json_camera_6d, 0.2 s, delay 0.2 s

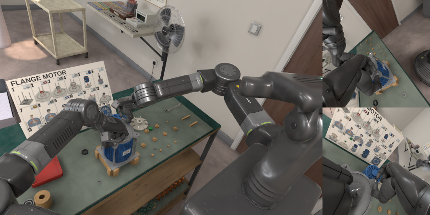R -157 49 894, -17 77 61, -57 -59 57, 5, tips 17 32 107, 18 62 108, 7 43 74, -10 40 66, -22 39 59. L -172 135 783, -17 76 62, -75 31 -59, 6, tips 18 -32 106, 18 -62 108, 6 -43 73, -10 -40 65, -21 -40 58. Base. Camera 1664, 17 -76 -62
{"right": {"position": [-0.157, 0.049, 0.894], "rotation": [-0.802, 0.252, -0.542, -0.572, -0.585, 0.575], "gripper": 0.005, "thumb": [0.017, 0.032, 0.107], "index": [0.018, 0.062, 0.108], "middle": [0.007, 0.043, 0.074], "ring": [-0.010, 0.040, 0.066], "little": [-0.022, 0.039, 0.059]}, "left": {"position": [-0.172, 0.135, 0.783], "rotation": [0.644, 0.564, -0.517, -0.746, 0.311, -0.589], "gripper": 0.006, "thumb": [0.018, -0.032, 0.106], "index": [0.018, -0.062, 0.108], "middle": [0.006, -0.043, 0.073], "ring": [-0.010, -0.040, 0.065], "little": [-0.021, -0.040, 0.058]}, "base": [0.000, 0.000, 0.000]}

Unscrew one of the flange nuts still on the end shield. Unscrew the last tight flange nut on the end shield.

{"right": {"position": [-0.157, 0.050, 0.892], "rotation": [-0.983, -0.181, -0.040, 0.081, -0.613, 0.786], "gripper": 0.005, "thumb": [0.017, 0.032, 0.107], "index": [0.018, 0.062, 0.109], "middle": [0.007, 0.043, 0.073], "ring": [-0.010, 0.040, 0.066], "little": [-0.021, 0.040, 0.058]}, "left": {"position": [-0.170, 0.136, 0.784], "rotation": [0.004, 0.633, -0.774, -0.985, -0.133, -0.113], "gripper": 0.005, "thumb": [0.018, -0.032, 0.106], "index": [0.017, -0.061, 0.108], "middle": [0.006, -0.043, 0.074], "ring": [-0.010, -0.040, 0.065], "little": [-0.021, -0.039, 0.059]}, "base": [0.000, 0.000, 0.000]}
